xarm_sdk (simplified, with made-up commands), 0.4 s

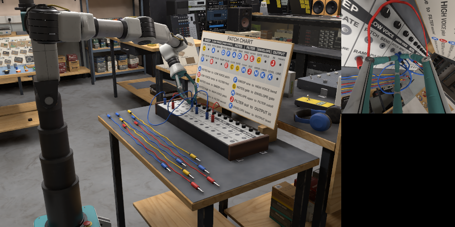R 646 -27 109, 13 -62 -77, 20 -74 64, 8, tips 0 -7 198, 12 6 200, -10 2 199. Base. Camera -19 -1448 607, 34 88 -34, 93 -37 -2
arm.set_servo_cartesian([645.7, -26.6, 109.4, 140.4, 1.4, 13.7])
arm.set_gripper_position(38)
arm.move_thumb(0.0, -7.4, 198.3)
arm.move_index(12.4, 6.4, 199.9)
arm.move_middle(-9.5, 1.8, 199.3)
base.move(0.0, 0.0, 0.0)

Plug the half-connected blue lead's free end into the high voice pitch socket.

arm.set_servo_cartesian([645.2, -27.2, 108.0, 140.4, 1.4, 13.8])
arm.set_gripper_position(0)
arm.move_thumb(0.0, -5.9, 198.0)
arm.move_index(5.2, 3.1, 197.7)
arm.move_middle(-2.4, 0.9, 197.0)
base.move(0.0, -0.1, 0.0)
